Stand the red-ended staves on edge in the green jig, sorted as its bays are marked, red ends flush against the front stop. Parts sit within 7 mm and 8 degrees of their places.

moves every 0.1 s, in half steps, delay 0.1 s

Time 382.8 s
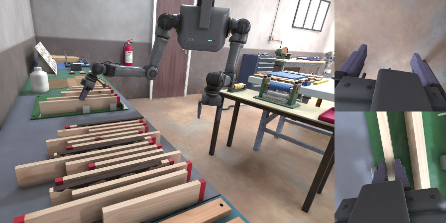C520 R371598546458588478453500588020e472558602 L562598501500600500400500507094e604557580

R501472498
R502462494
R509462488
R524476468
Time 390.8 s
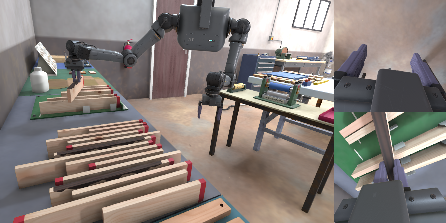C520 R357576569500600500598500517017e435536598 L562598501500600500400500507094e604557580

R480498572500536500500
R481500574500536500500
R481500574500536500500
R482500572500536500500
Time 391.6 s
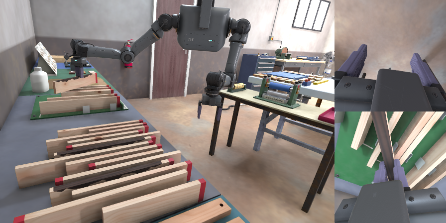C520 R349576601500600499593500462017e430532610 L562598501500600500400500507094e604557580

R480498572500536500500
R479494573500536500500
R478486571500534500500
R478470571502536501500e478468524
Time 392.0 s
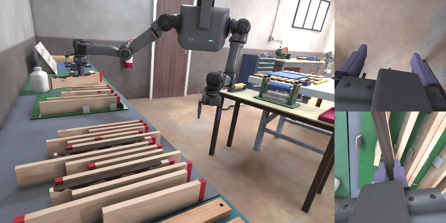C520 R344576617500600500579500438017e426527613 L562598501500600500400500507094e604557580

R478454571502536501500
R480446565500534500500
R484446556500532500500
R491458542502524501500
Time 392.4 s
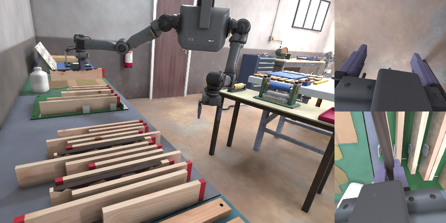C520 R340567633500600500559500419017e420518619 L562598501500600500400500507094e604557580

R499474527502516501500
R502488513500508500500
hold
hold
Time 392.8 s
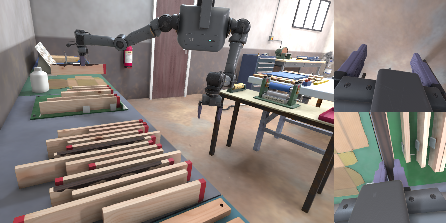C520 R339561639500600500547500412017e418513622 L562598501500600500400500507094e604557580

hold
L500502500
R500510500e500510500 L500510500e500510500
R500526500e500526500 L500526500e500526500
R500540500e500540500 L500540500e500538500
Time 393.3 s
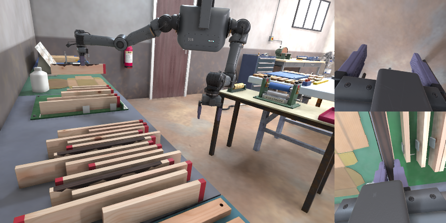C520 R339561639500600500547500412017e418513622 L562599501500600500400500507094e604558580

R500548500e501544498 L500550500e499542502
R498550499e501544496 L500550500e501542503
R498544499e501542498 L499544502e502540501
R500536500e499538502 L500536500e500540500
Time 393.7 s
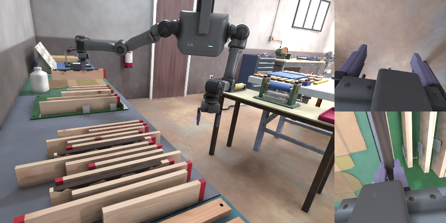C520 R339572639500600500547500412017e418523621 L562609501500600500400500507094e604567580

R500526500e498536506 L498528499e498540499
R500512500e498526506 L498514499e498528499
hold
L500500500
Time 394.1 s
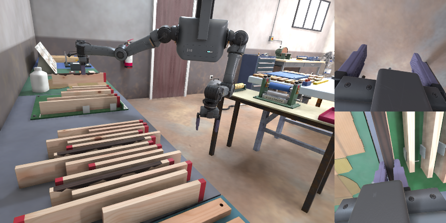C520 R339578639500600500547500412017e418530622 L562615501500600500400500507094e604575580

hold
R500502500
R500502500
R500514500
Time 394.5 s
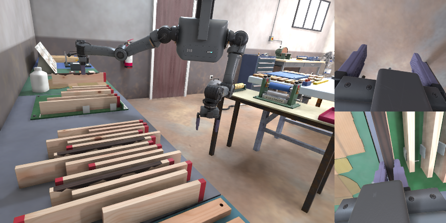C520 R339578639500600500547500412017e418530622 L562615501500600500400500507094e604575580

R500530500
R502540501
R501540503
R501550503
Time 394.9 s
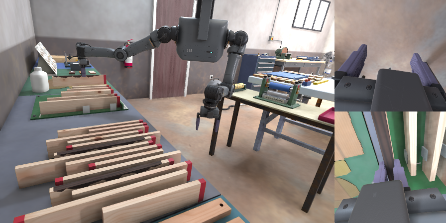C520 R339584639501600500547500412017e419532620 L562615501500600500400500507094e604575580

R501564503
R506560502
R506542502
R503524503
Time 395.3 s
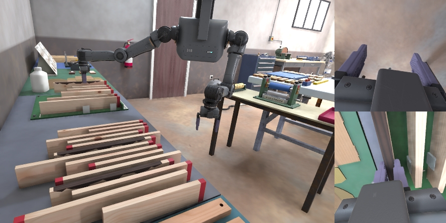C520 R340596640501600500547500412017e420534617 L562615501500600500400500507094e604575580

R501514503
R502506501
hold
hold
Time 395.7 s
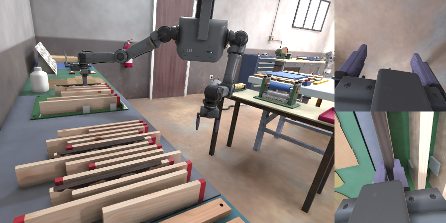C520 R341600640500600500547500412017e420536617 L562615501500600500400500507094e604575580

hold
R497500501500502500510
R499500502500502500503
R500500500500500500500
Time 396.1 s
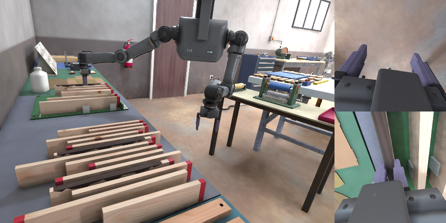C520 R341600640500600500547500412017e420536617 L562615501500600500400500507094e604575580

hold
hold
hold
hold
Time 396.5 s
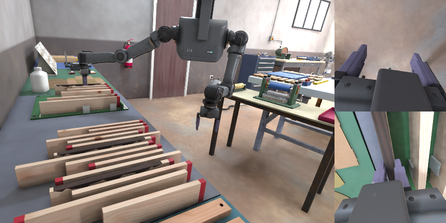C520 R341600640500600500547500412020e420536617 L562615501500600500400500507094e604575580

hold
R494486498500500500504
R489472494
R487462489500496500500
R492462480500492500500
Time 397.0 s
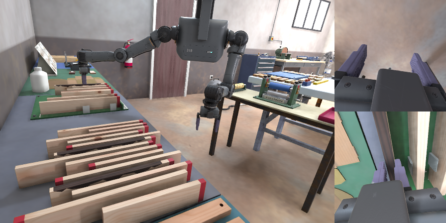C520 R339596639500600500547500412020e419534617 L562615501500600500400500507094e604575580

R500476466500482500500
R508494450500472500500
R514500433500466500500
R518500421498464499500
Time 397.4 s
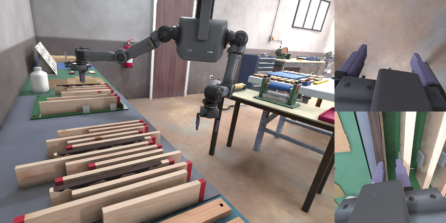C520 R339592630500600500561501421024e420535615 L562615501500600500400500507094e604575580

R519500418498464499500
R518500417500464500500
R518502417500464500500
R518502417498464499500
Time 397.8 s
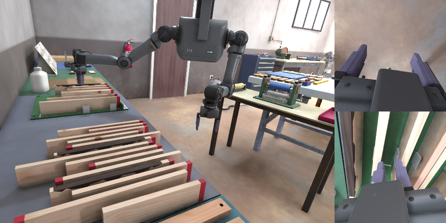C520 R344592612499600501581501441024e425543612 L562615501500600500400500507094e604575580

R516500416498464499500
R516498416500464500500
R516500416500464500500
R516500416498464499500
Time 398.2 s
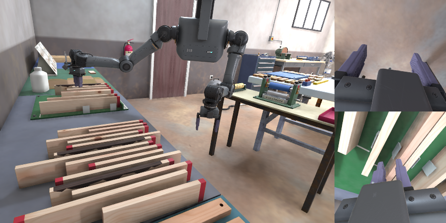C520 R347592594500600501594501465024e428547607 L562615501500600500400500507094e604575580

R519500418498464499500
R523500419500466500500
R526500422500464500500
R530500424497464501500
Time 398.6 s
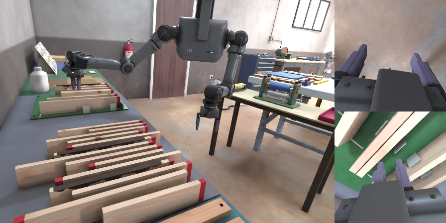C520 R352592575500600500600500492024e431550600 L562615501500600500400500507094e604575580

R539500429497464503500
R546500432498464506500
R549500435497464509500
R551498436496464511500
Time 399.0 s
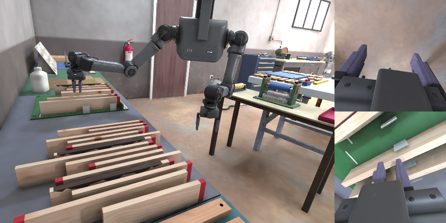C520 R361592560496600499598504520024e436554596 L562615501500600500400500507094e604575580

R555498437497464509500
R557500438498466510500
R555500437498466512500
R555498437498464512500
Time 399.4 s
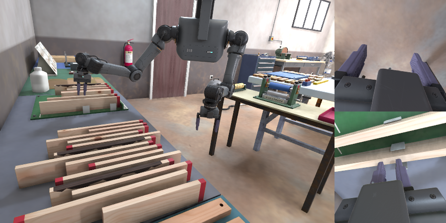C520 R373591546488599495588513545024e444561596 L562615501500600500400500507094e604575580

R555498437500464511500
R555498437500464511500
R553498436500464513500
R553496436502466513500
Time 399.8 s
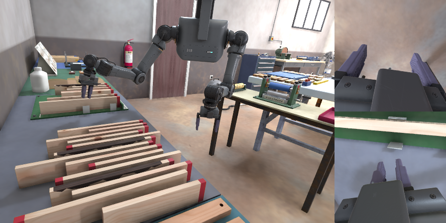C520 R385591532481598490571520568024e451565595 L562615501500600500400500507094e604575580

R551498436503466514500
R550498433503464514500
R548498432503464514500
R548498432503466514500
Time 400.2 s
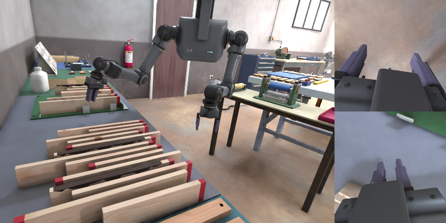C520 R396590517474596487548525584024e455567593 L562615501500600500400500507094e604575580

R546498434505466515500
R544498431505466515500
R543498430505466515500
R543498430507468515500
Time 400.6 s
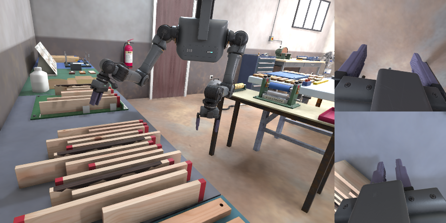C520 R407590502467593483521525595024e457567588 L562615501500600500400500507094e604575580

R543498430506468517500
R541498430506466517500
R541500430510468514500
R539502429510468512500
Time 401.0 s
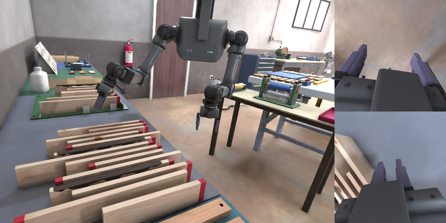C520 R416589486460589479494520598024e457564582 L562615501500600500400500507094e604575580

R537506428511468510500
R539512429514468509500
R537520433514468507500
R532524441514468507500
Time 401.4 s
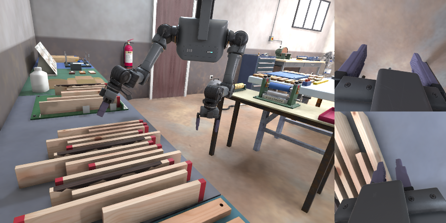C520 R424591471458588478469508595024e460560571 L562615501500600500400500507094e604575580

R523520460511476506500
R515514476508484503500
R506508489
R501502496500498500500
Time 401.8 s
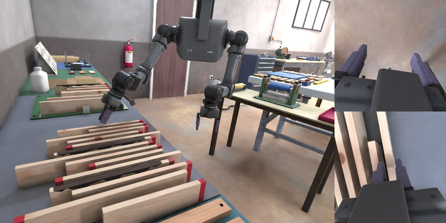C520 R429595463458588479454500589024e463557563 L562615501500600500400500507094e604575580

hold
R500500500
hold
R500508500
R500516500
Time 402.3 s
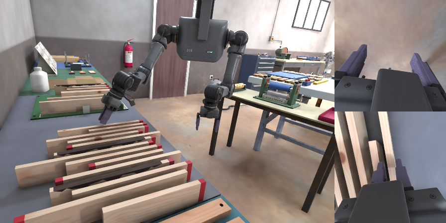C520 R429596462458588478454500589024e464557563 L562615501500600500400500507094e604575580

R499520502
R499520502
R500514500
R500508500
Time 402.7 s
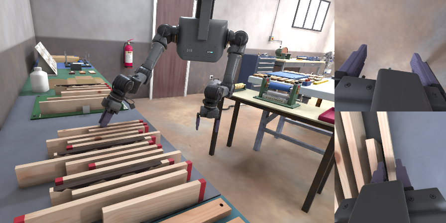C520 R429600462458588478454500589024e465557563 L562615501500600500400500507094e604575580

hold
hold
hold
R500500500500500500476
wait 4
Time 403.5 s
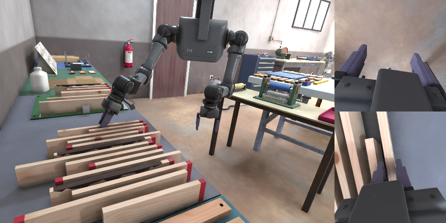C520 R429600462458588478454500589024e465558563 L562615501500600500400500507094e604575580

hold
hold
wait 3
R500486500
R497470503
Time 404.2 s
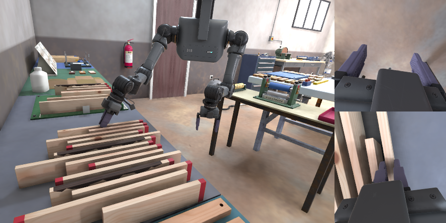C520 R429600462458588478454500589017e465558563 L562615501500600500400500507094e604575580

R486446514
R479426528
R472420543
R465424555
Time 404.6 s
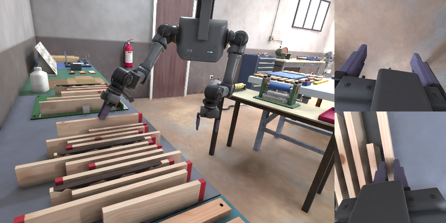C520 R426590466458588478453500589017e461557565 L562615501500600500400500507094e604575580

R456438569
R450454578
R446472583
R446488584
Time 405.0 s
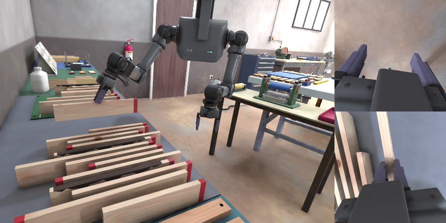C520 R417576480459588478453500588017e454559575 L562615501500600500400500507094e604575580

R446496584
R444500582
R443500581
R444500582
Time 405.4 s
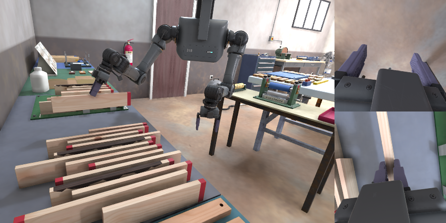C520 R405574499459588478453500588017e453564588 L562615501500600500400500507094e604575580

R444500584
R442500583
R443498581
R443498579
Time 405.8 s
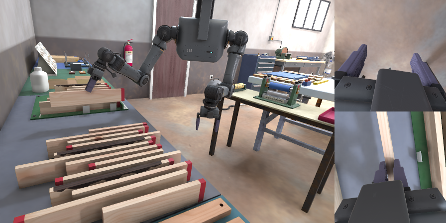C520 R393574517459588478453500588017e456569597 L562615501500600500400500507094e604575580

R444500582
R446500583
R449500586500500500500
R453498587
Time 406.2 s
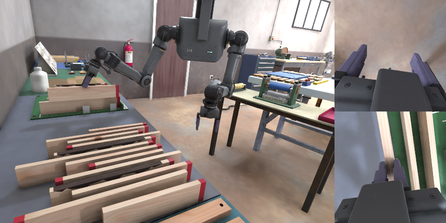C520 R380574535459588478453500588017e461571599 L562615501500600500400500507094e604575580

R455498588
R455498588
R459502589
R463504589
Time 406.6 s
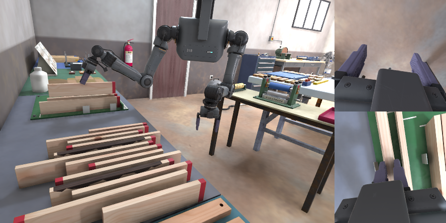C520 R370574555459588477453501588017e464572598 L562615501500600500400500507094e604575580

R467506584
R473508573
R484506554
R493504536
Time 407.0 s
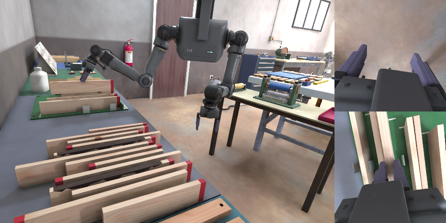C520 R363576573459588477453501588017e464572595 L562615501500600500400500507094e604575580

R498502516
hold
hold
hold
